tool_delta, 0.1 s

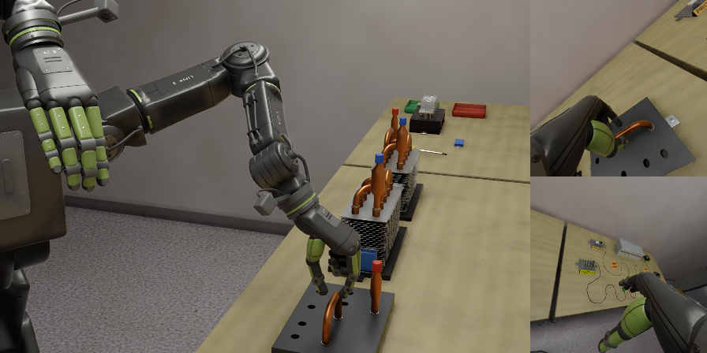R -220 231 745, 0 100 0, 59 0 -81, 96, tips 15 -12 123, 21 106 124, 4 106 125, -13 107 122, -28 104 102. L 112 513 969, 1 100 0, -95 1 32, 8, tips 15 -31 124, 15 -63 125, 7 -44 74, -10 -40 66, -22 -39 59. Base. Camera 610, 0 31 95, 100 0 0

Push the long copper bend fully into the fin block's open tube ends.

R500500500 L500499512500500500501t500500500i499500500m500500500r500500500l500500499 B500500500
